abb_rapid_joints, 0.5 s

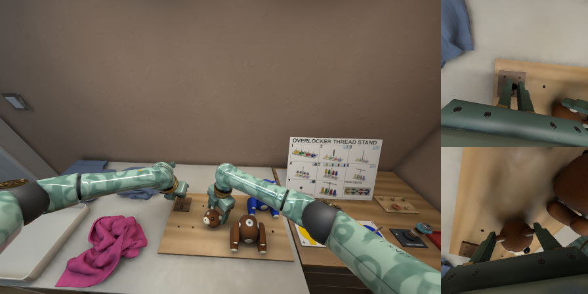R joints 60 3 -75 64 96 -97 -46, 453 35 64, -16 18 -97, -74 -67 0, 77. L joints 72 41 -96 92 77 -66 -109, 521 199 77, 28 -11 -95, -14 -99 7, 12. Torso joints 368. Base. Camera 142 4 657, 79 4 -62, 5 -100 0
T_ROB_R: MoveAbsJ [59.9,3.0,-74.8,63.6,95.9,-97.4,-46.4], vmax, fine, tool0;
T_ROB_R: g_MoveTo 77.4;
T_ROB_L: MoveAbsJ [71.9,41.1,-95.6,91.9,76.8,-65.6,-109.1], vmax, fine, tool0;
T_ROB_L: g_MoveTo 12.5;
Set_torso [368.1];
Set_base [0.0,0.0,0.0];

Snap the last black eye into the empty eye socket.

T_ROB_R: g_MoveTo 76.6;
T_ROB_L: MoveAbsJ [70.0,46.5,-92.8,100.7,80.3,-53.5,-132.3], vmax, fine, tool0;
T_ROB_L: g_MoveTo 0.4;
